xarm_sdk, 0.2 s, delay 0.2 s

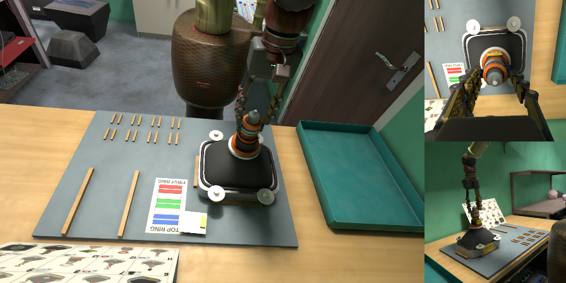R 619 179 1042, 0 0 -100, -10 99 0, 58. Base. Camera 1040 96 1400, -66 -1 -75, -13 99 10
arm.set_servo_cartesian([619.0, 179.3, 1042.0, -179.8, -0.2, -174.1])
arm.set_gripper_position(371)
base.move(0.0, 0.0, 0.0)

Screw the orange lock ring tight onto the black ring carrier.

arm.set_servo_cartesian([619.1, 179.1, 1042.0, -179.7, -0.2, -174.2])
arm.set_gripper_position(248)
